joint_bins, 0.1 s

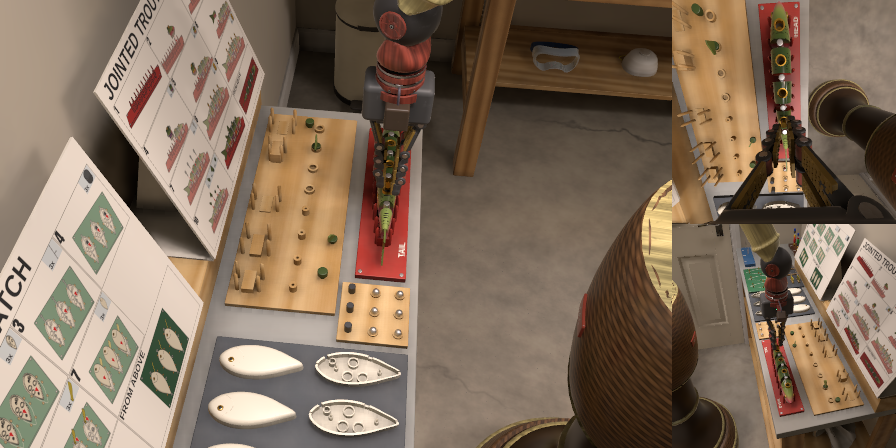R joints 13 21 25 107 2 27 -115, 514 -106 105, 0 1 -100, -98 -19 0, 9. Torso joints 331. Base. Camera 397 633 852, 17 -63 -76, -96 -28 2

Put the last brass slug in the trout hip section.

127 129 128 128 126 127 130 0 128 128 128 128
